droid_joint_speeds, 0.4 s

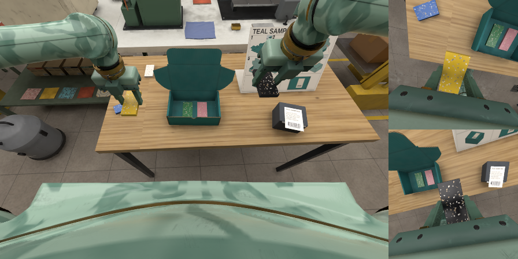R joints 100 53 -90 126 116 -106 107, 409 -203 1180, 26 1 -97, 1 -100 -1, 49. L joints 92 49 -98 113 117 -99 95, 413 212 1088, 0 0 -100, 1 -100 0, 49. Torso joints 459. Base. Head 0 62. Camera 96 0 1478, 47 0 -88, 0 -100 0

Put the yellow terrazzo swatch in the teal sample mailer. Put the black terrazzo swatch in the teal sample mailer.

[0.15, 0.03, -0.13, 0.08, -0.03, 0.09, 0.01, 0.61, 0.08, 0.02, -0.06, 0.07, -0.03, 0.05, 0.03, 0.61, -0.098, 0.000, 0.000, 0.000, 0.00, 0.00]
